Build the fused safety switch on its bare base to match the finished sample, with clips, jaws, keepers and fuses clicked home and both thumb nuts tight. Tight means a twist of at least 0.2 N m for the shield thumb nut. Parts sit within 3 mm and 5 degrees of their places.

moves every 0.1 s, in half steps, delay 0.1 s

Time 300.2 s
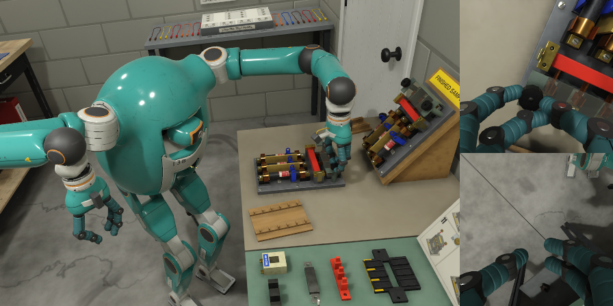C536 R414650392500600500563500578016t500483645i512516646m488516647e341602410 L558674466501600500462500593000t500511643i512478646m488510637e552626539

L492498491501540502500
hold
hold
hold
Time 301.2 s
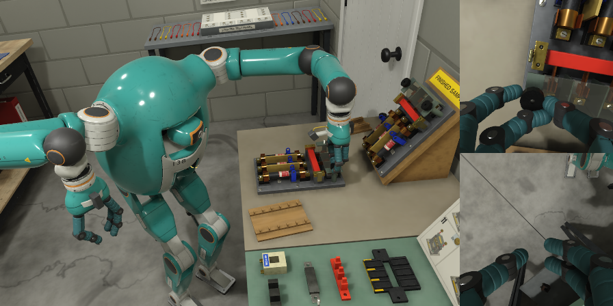C536 R414650392500600500563500578016t500483645i512516646m488516647e341602410 L557674465500600500485500599005t500515644i512477646m488510638e552626539

Lt500507501i500497501m500473508
Lt500506501i500500501m500468510
Lt500504501i500504500m500462511
Li500505500m500458511
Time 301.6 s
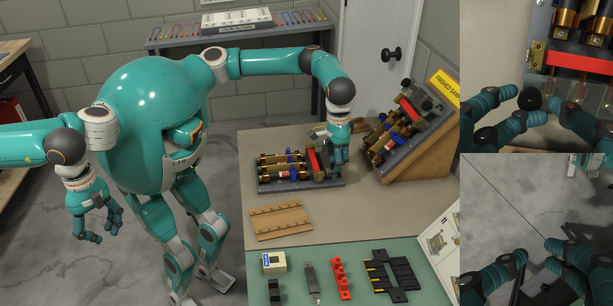C536 R414650392500600500563500578016t500483645i512516646m488516647e341602410 L558674466500600501485499599017t500522645i512472647m488504637e552626539

Lt500496501i500501500m500484511
Lm500488509
Lt500495500i500502499m500489509
Lt500494500m500491508
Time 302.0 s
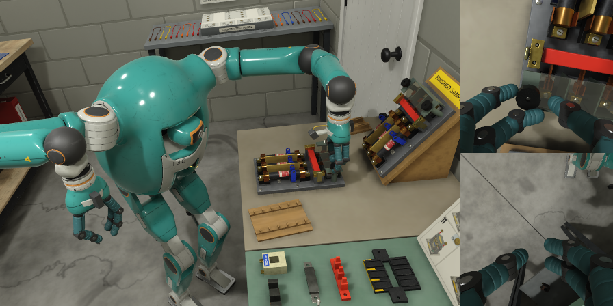C536 R414650392500600500563500578016t500483645i512516646m488516647e341602410 L558674466501600501485499599016t500520646i512473647m488502639e552626539

Lt500494500m500491508
Lt500495500m500491508
hold
Lt500494497i500504499m500491504
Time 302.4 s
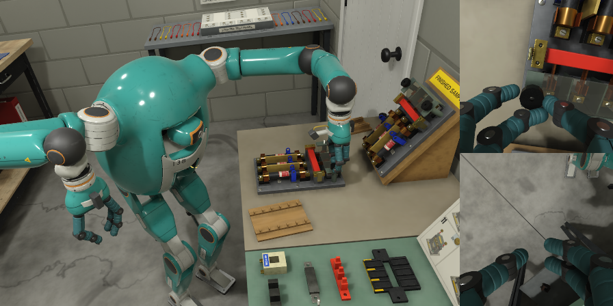C536 R414650392500600500563500578016t500483645i512516646m488516647e341602410 L558673466501600500485500599008t500515646i512474647m488506641e552626539

Lt500488495i500509498m500495503
Lt500484492i500512497m500498501
Lt500485493
Lt500484493m500500501
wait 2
L497504497t500492497i500505499
L500504500t500501500i500501500m500499500
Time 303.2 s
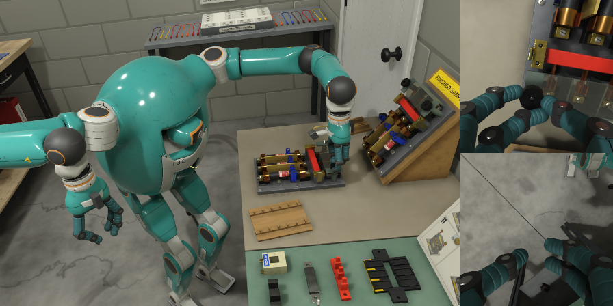C536 R414650392500600500563500578016t500483645i512516646m488516647e341602410 L558673466501600500485500599004t500513645i512478646m488506640e552626539

Lt500502500i500499500m500498500
Lt500503500i500497500m500496500
Lt500503500i500496500m500495501
Lt500508500i500492500m500482504
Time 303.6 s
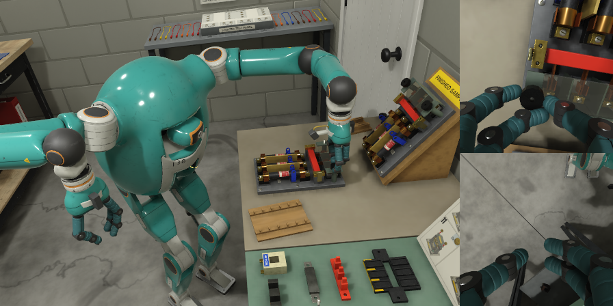C536 R414651392501600500563500578016t500483645i512516646m488516647e341602410 L558674466500600500486500599008t500516646i512476646m488507639e552626539

Lt500511500i500490501m500465507
Li500494500m500458507
L498502495i500499500m500455507
Li500503500m500456506
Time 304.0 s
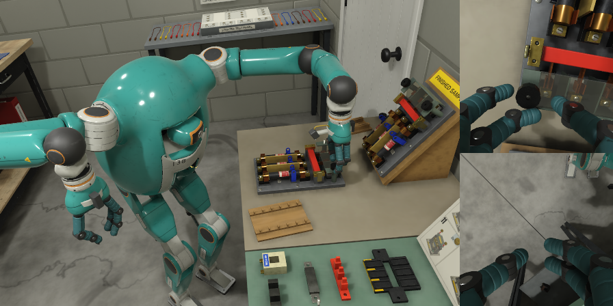C536 R414650392501600500563500578016t500483645i512516646m488516647e341602410 L559673467500600501485500599029t500526646i512467647m488494639e552626540

Li500505500m500487502
Li500505500m500508501
L502498504m500516501
Lm500513500
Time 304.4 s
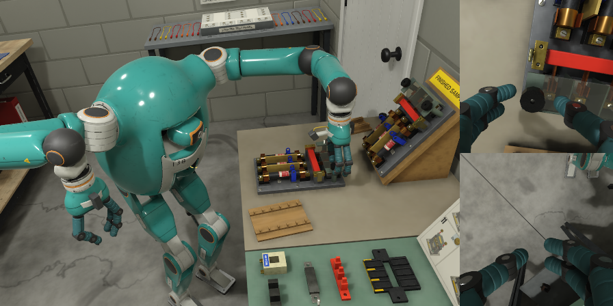C536 R414651392501600500563500578016t500483645i512516646m488516647e341602410 L558674465500600500486500599046t500528646i512471647m488460647e552626539

hold
hold
hold
L500502496t500499500
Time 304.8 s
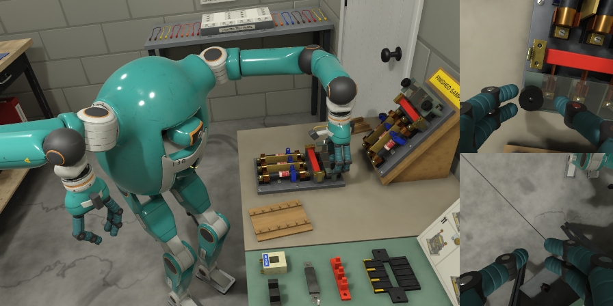C536 R414651392501600500563500578016t500483645i512516646m488516647e341602410 L558674466500600500486500599039t500528646i512473647m488472647e552626539

L498502490t500495499i500503500m500503500
Lt500496500
L499502498t500495500i500505500m500505500
Lt500495500i500505500m500505500
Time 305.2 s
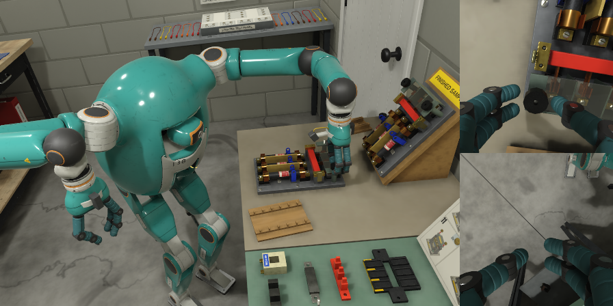C536 R414651392501600500563500578016t500483645i512516646m488516647e341602410 L557674464500600500486500599032t500524645i512475646m488475647e552626538

L500502500t500495500i500505500m500505500
Lt500495500i500505500m500505500
Lt500495500i500505500m500505500
Lt500501500i500505500m500505500
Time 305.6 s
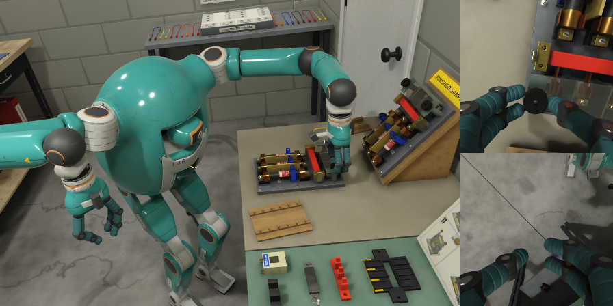C536 R414651392501600500563500578016t500483645i512516646m488516647e341602410 L558674465500600500486500599022t500519646i512481647m488480647e552626538

Lt500501500i500500499m500505500
Li500500499m500505500
Lm500505500
Lt500497499i500501500m500501499
Lt500492497i500504499m500504498
L498502501t500490496i500507498m500506497
Lt500493498i500505499m500505498
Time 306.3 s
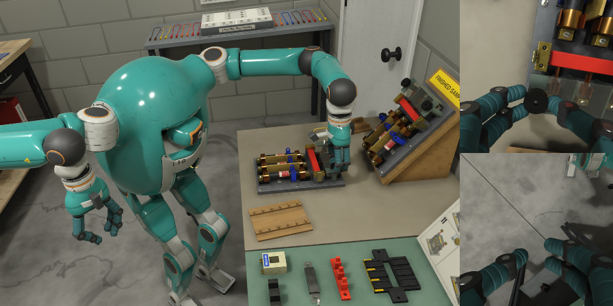C536 R414651392500600500563500578016t500483645i512516646m488516647e341602410 L558674464500600500486500599019t500519646i512481646m488485647e552626538

Lt500492498i500506499m500506498
Lt500491497i500507498m500507497
Lt500489496i500508497m500509497
Lt500488495i500509497m500510496
L499500498500518500500t500476489i500518493m500519492
L499500498500550500500t500468482i500525489m500525488
L499500498500556500500t500464477i500529486m500528485
